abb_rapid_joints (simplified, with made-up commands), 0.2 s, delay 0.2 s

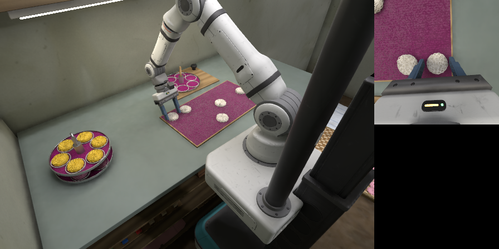R joints -12 46 101 3 58 3, 506 101 832, -42 -4 -91, -12 99 0, 63. Torso joints 500. Base. Camera -183 499 1469, 61 -42 -67, -60 -80 -4
MoveAbsJ [-11.7,45.8,100.5,2.7,58.4,3.0], v10, fine, tool0;
g_MoveTo 63.2;
Set_torso [499.8];
Set_base [0.0,0.0,0.0];

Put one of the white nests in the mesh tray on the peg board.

MoveAbsJ [-11.7,46.2,100.4,2.8,58.1,3.0], v10, fine, tool0;
g_MoveTo 63.1;
